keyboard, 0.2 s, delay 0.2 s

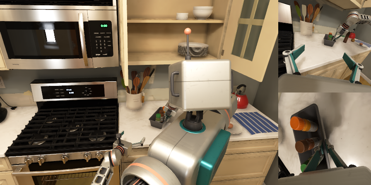R 238 828 1232, -10 91 41, 83 30 -47, 8. L -30 753 929, 42 12 90, 91 0 -42, 144. Camera 875, 0 43 90, 100 -1 0

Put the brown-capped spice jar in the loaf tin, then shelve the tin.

R> a22 s11 q1 x8 L> d5 f11 w17
